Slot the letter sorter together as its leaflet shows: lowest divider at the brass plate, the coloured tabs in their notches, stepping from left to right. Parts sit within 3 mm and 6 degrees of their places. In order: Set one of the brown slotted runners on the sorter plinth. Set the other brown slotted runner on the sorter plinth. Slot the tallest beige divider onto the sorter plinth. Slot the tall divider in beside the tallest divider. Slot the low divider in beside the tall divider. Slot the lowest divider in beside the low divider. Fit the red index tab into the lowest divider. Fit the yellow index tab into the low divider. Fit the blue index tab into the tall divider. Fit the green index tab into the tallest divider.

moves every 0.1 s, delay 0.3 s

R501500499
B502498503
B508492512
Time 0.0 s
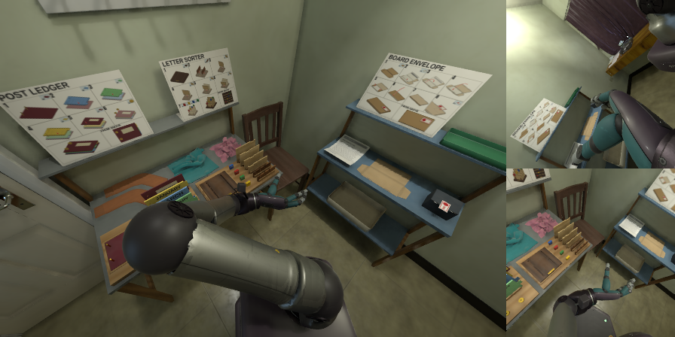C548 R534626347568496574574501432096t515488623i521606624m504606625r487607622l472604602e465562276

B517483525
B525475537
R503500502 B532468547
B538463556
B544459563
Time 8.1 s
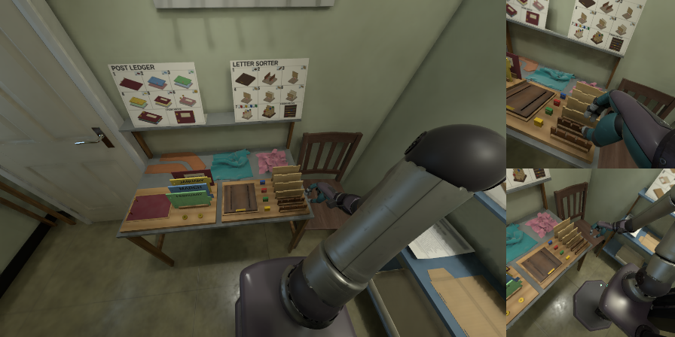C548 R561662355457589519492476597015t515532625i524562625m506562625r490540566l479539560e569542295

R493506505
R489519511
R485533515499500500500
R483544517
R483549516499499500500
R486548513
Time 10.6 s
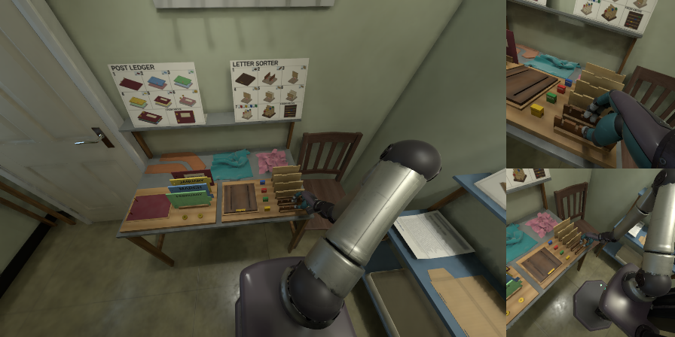C548 R553691363457589517491477597015t515532625i524562625m506562625r490540566l479539560e583566317

R500515499
hold
hold
hold
hold
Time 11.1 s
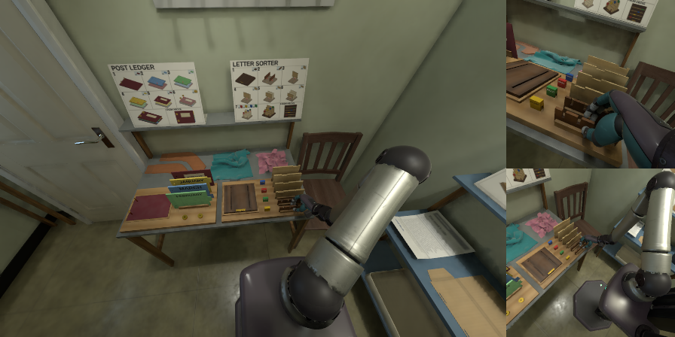C548 R552699363457589517491477597015t515532625i524562625m506562625r490540566l479539560e586574320

Rt500506500i500495500m500495500
hold
Rt500506500i500495500m500494500
Rt500506500i500495500m500494500
Rt500501500i500499500m500494500
Rt500504499i499498499m500499499r500500499
Rt500505498m500499498r500500498l500500498
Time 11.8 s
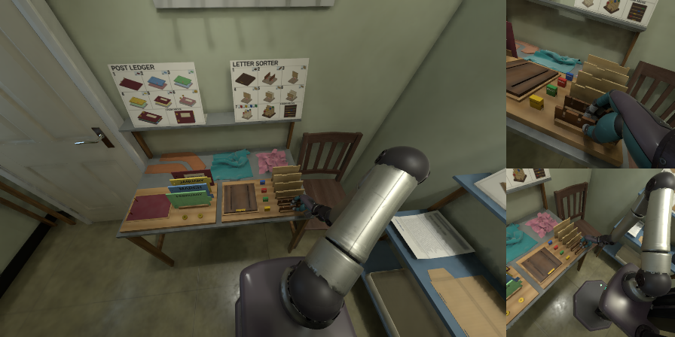C548 R553699363457589517491477597005t515537625i524557626m506556626r490540566l479539560e586574320

Rr500500497
R500496499498500500500l500500497
R500489500495501499500r500501498
R499479500493501499500
R499470500493500499500
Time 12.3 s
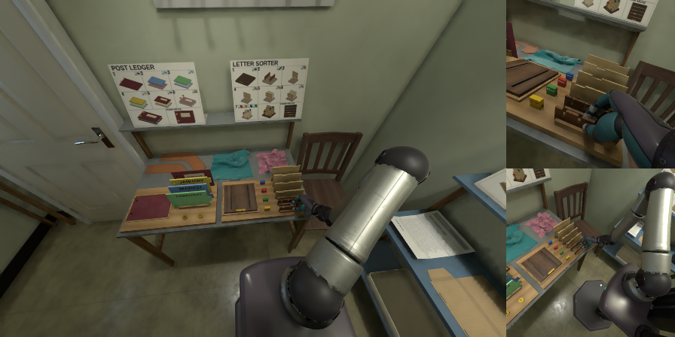C548 R553699363457589517491477597003t515538625i524557625m506555625r490540564l478539558e586573320

R493466501494503499500
R482468503497509499500
R469476505498515500500
R459487506499520500500
R455495506499522499500
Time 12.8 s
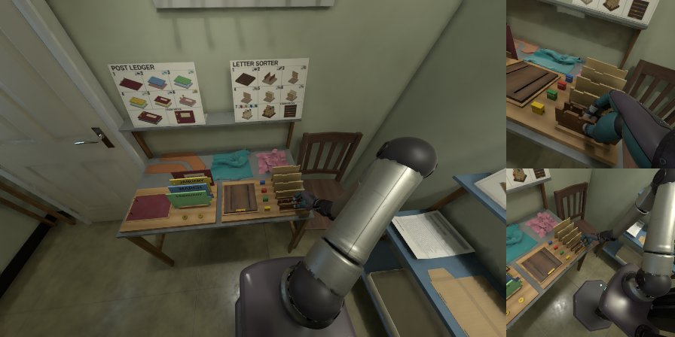C548 R552689364459591510493486599003t515538625i523557625m506555625r490541563l478539557e577560316

R454499506499524498500
R454501506499524498500
R454501506499525498500
R454501506500525498500
R454501506500525498500
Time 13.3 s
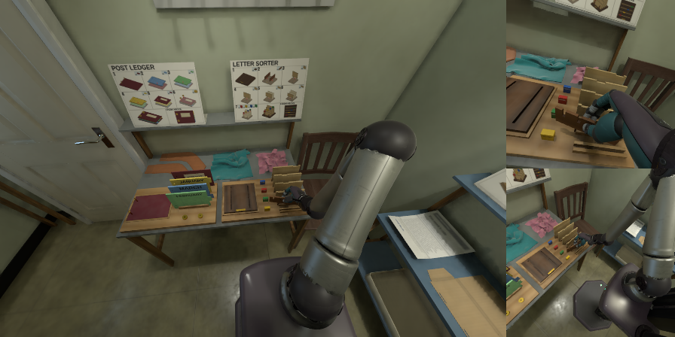C548 R535685367463591520521488597003t515538625i523557625m506555625r490541563l478539557e558556324

R453501507500524498500
R453501507499524498500
R452501507499525499500
R452501507499525499500
R452501507499525499500
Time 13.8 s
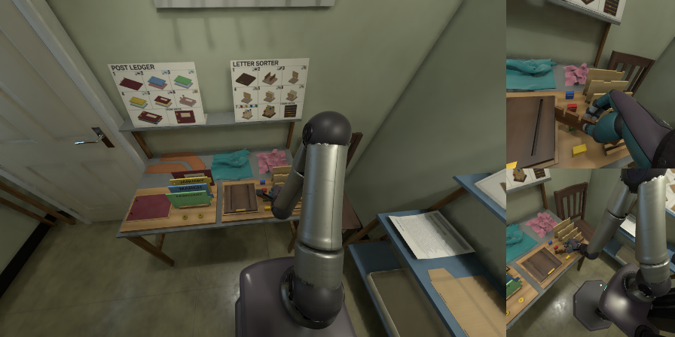C548 R517686371474592530553487584003t515538625i523557625m506555625r490541563l478539557e531557330

R452501507499525499500
R452501507499525499500
R453501507499525499500
R453501507499524499500
R453501507499524499500
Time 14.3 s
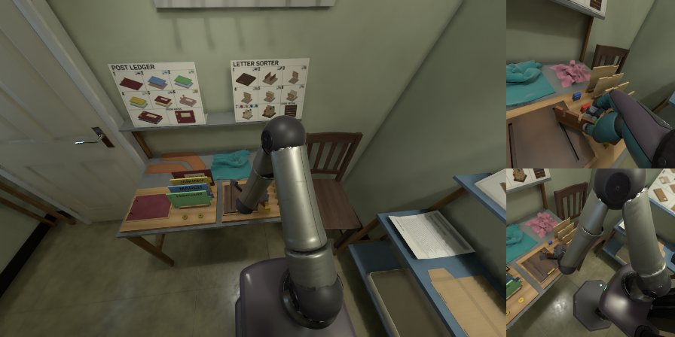C548 R497686376487592536578487561003t515538625i523557625m506555625r490541563l478539557e511561330

R453501507499524499500
R453501507499524499500
R458504507499522499500
R466509505499518499500
R478511503499512500500
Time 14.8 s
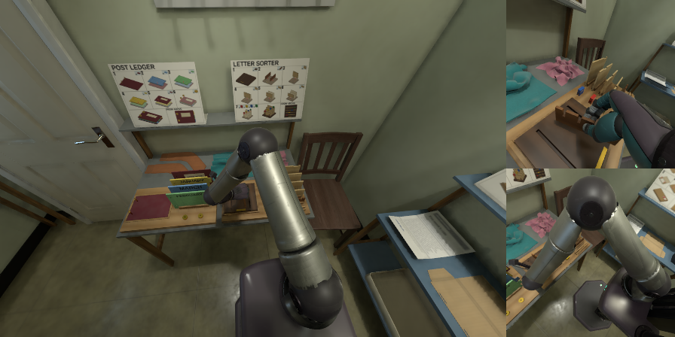C548 R478687379502593537594486531003t515538625i523557625m506555625r490541563l478539557e498573333

R489508501500507500500
R496503500
hold
hold
hold
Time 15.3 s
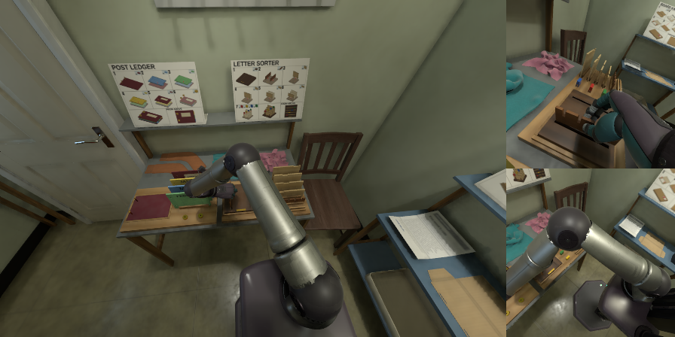C548 R467690381510593534598485510003t515538625i523557625m506555625r490541563l478539557e491583335

hold
hold
R502499500
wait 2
R502500499500499501500
R502502499501499501500
R502505499502498502500
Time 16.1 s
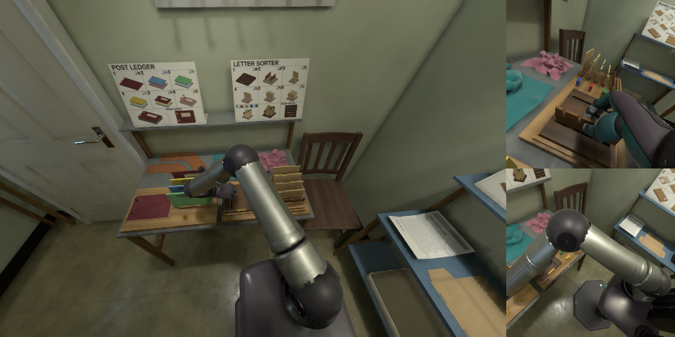C548 R467690382511593535598485510003t515538625i523557625m506555625r490541563l478539557e491583335

R503506499
R503506499
R504504499
R503504500501500500500
R503504499
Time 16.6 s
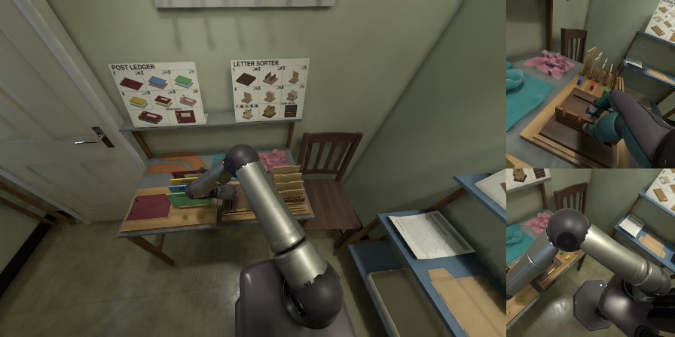C548 R468692382508593536598487512003t515538625i523557625m506555625r490541563l478539557e491584335

R501504499502500500500
R501503499503500501500
R501503498504500501500
R501503498504500501500
R501504497505500501500
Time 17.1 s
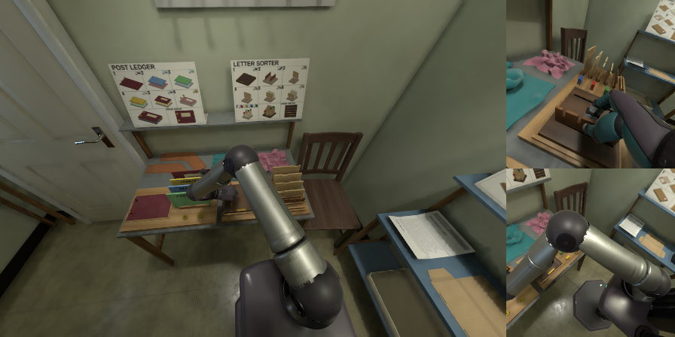C548 R468694382508592538598487511003t515538625i523557625m506555625r490541563l478539557e490585335

R501505497
R501506497503500500500
R501505498
R501503499
hold
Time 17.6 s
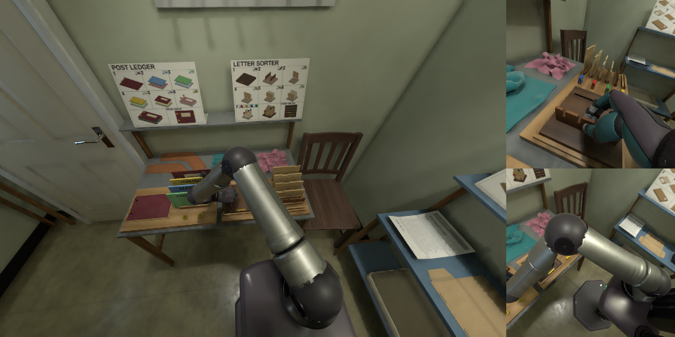C548 R468696381507590543599487511003t515538625i523557625m506555625r490541563l478539557e489586335

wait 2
Rt501502500i500499500m500499500
Rt500501500i500499500m500499500
Rt500498500i500502500m500502500
Rt500496500i500504500m500504500
Rt500493500i500507500m500507500r500500501l500500501
R501499499t500495500i500504500r500500502l500500502
Rm500503500
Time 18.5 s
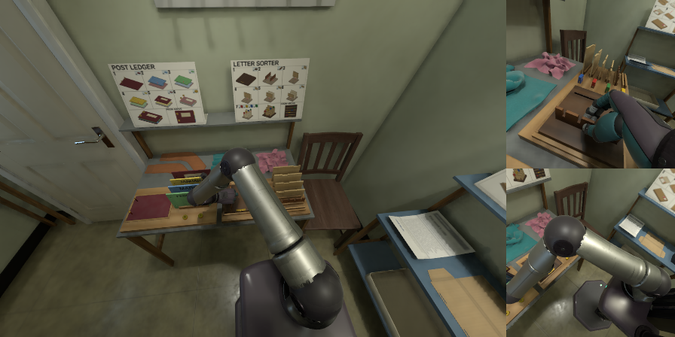C548 R468697381508590544599487511006t515536625i524558626m506556626r490541563l478539557e488587335

Rr500500502
Rr500499501l501500501
Rt500500499r500499501
R501494499
R501485499
R502475499
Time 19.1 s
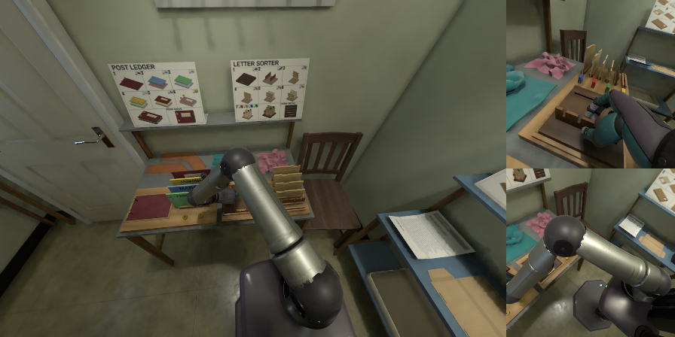C548 R468697381508590544599487511016t515531625i524562626m506562626r490540565l479539559e488587335

R503467499500499500500
R510467499501495500500
R523475498502489499500
R535486496502483498500
R543494495502479497500
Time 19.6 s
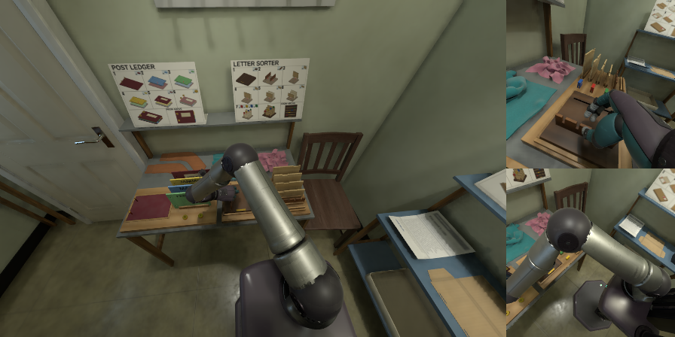C548 R469688381507589544598487512016t515531624i524562626m506562626r490540566l479539559e491579333

R547498495502477497500
R547499495502476498500
R548499495503476498500
R547500495503477498500
R548500494502477497500
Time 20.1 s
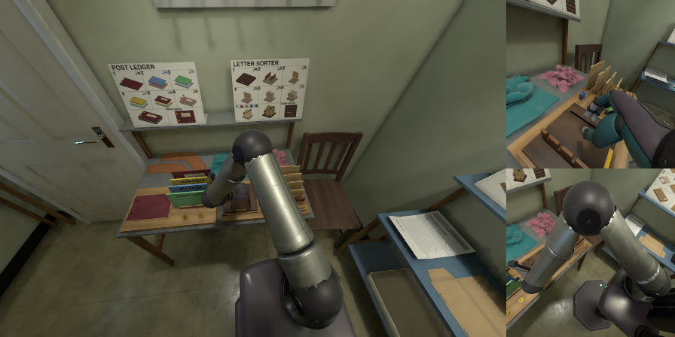C548 R485684380497588548590482539016t515531624i524562626m506562626r490540566l479539559e500567330

R547500495502477497500
R547500495502476497500
R547500495502476498500
R547500495502476498500
R547500495503476498500
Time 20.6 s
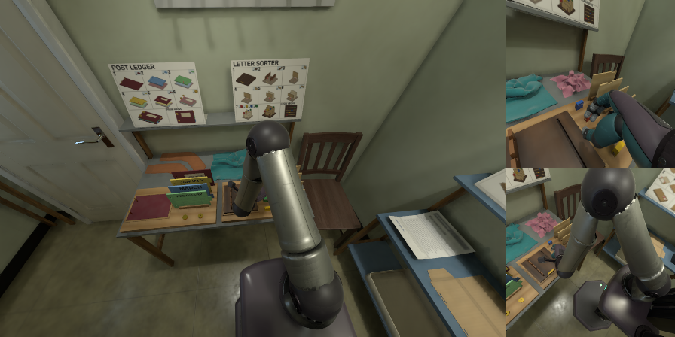C548 R503684378484587547572477566016t515531624i524562626m506562626r490540566l479539559e509561330

R546500495503476498500
R546501495503476498500
R545500495502476498500
R546500495502476498500
R546500495503476498500
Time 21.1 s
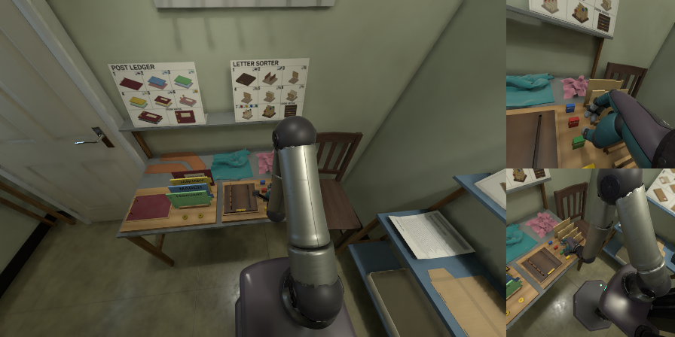C548 R522684377472586543545472585016t515531624i524562626m506562626r490540566l479539559e527562334

R546500495503476498500
R546501496503476498500
R546503496502476498500
R541508495502478498500
R531517495501484498500
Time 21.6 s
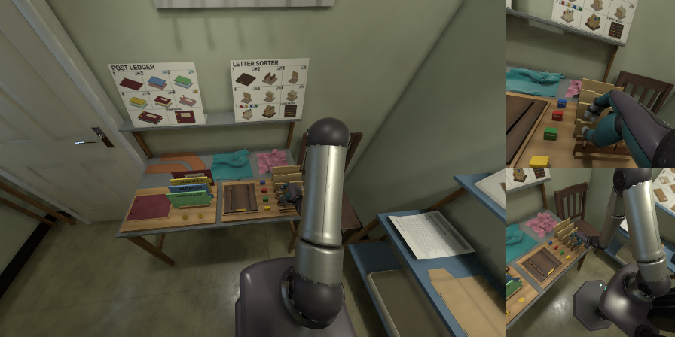C548 R540685375462586534513468594016t515531624i524562626m506562626r490540566l479539559e547564335

R518520496501490499500
R508515498
hold
R501501499500499500500
hold
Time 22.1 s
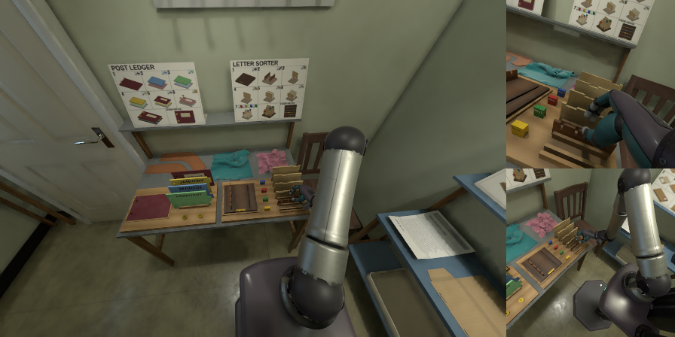C548 R552691373457586527492466594016t515531624i524562626m506562626r490540566l479539559e558572337

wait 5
R499500499
hold
hold
R499508499
R499515499
R499521500
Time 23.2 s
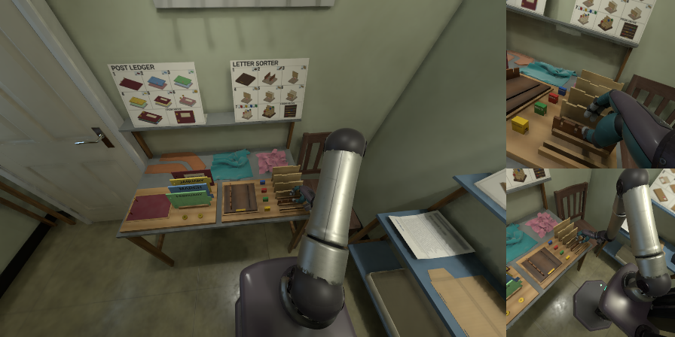C548 R552691373456586527491466594016t515531624i524562626m506562626r490540566l479539559e558573337

R500521500
R500515499
R500508499
hold
hold
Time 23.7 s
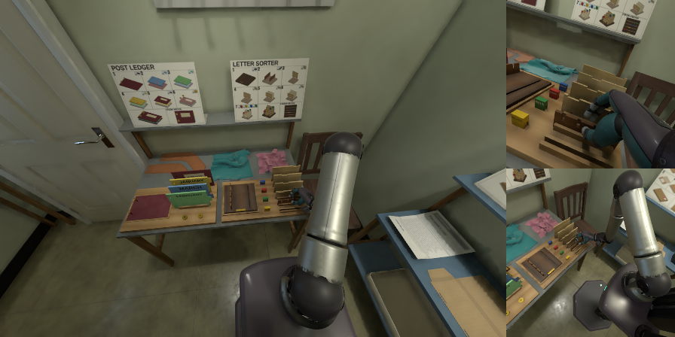C548 R552698373456586527491467594016t515531624i524562626m506562626r490540566l479539559e560580340

R500500499
hold
Rt500504501i500495500m500494500
hold
Rt500505500i500494500m500494500
Rt500506500i500494500m500494500
Rt500506500i500494500m500494500
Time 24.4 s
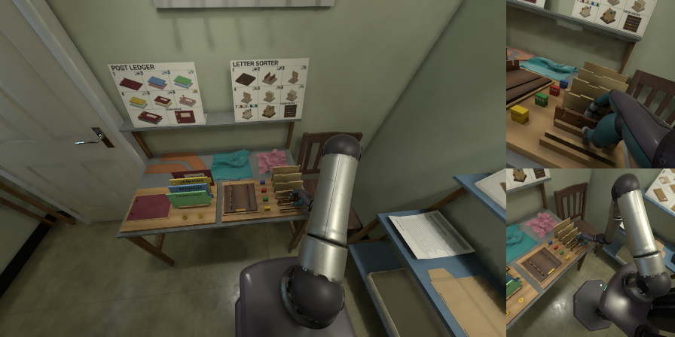C548 R552699373456586527491466594012t515533625i524560626m506559626r490540566l479539559e560580340

Rt500502499i500498499m500499499
Rt500503498i499498498m500499498r500500499l500500499
Rr500500498l500500498
R500497500498500500500m500499499r500500497
R500493500495500499500l500500498
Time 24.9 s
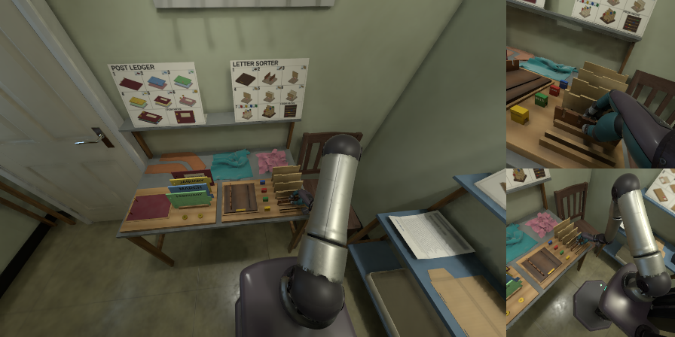C548 R552699373456586527491466594004t515536625i524555626m507554626r490540566l479539559e560580340

R499488501490500499500
R499482502485500498500
R499474502485500498500
R500464501
R497458500495503500500
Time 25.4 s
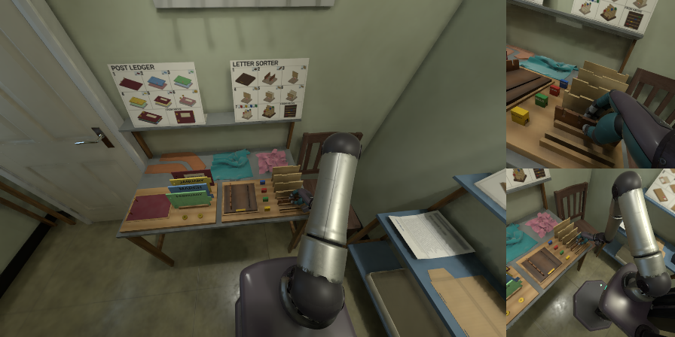C548 R551697374457588520491473596004t515536624i524555625m507554625r490540563l478539557e556574339

R491456500498507501500
R482465501500513503500
R475479502501518504500e476479486
R470493502501522505500e474491496
R468501502501524505500
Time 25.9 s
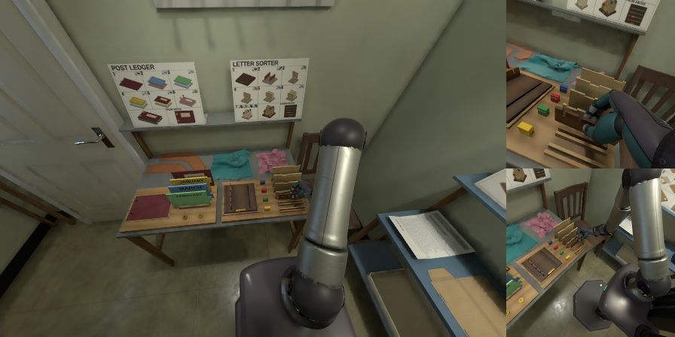C548 R550682374458590512495485599004t515536624i523555625m507554625r490540563l478539556e548558329

R468504502501524505500
R467505502501525505500
R467506502501525504500
R467506502500525503500
R467505502500525502500
